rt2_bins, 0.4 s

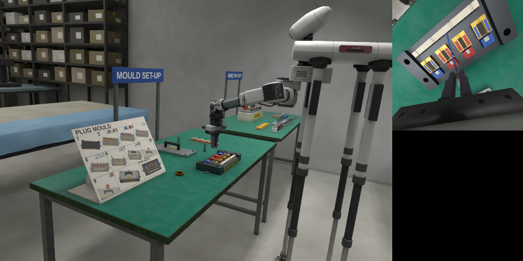R 599 169 96, 1 -1 -100, 55 83 0, 11. Base. Camera 268 1665 523, 28 -94 -22, -95 -29 6

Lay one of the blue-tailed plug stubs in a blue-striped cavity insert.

0 113 192 124 128 127 180 254 128 128 128
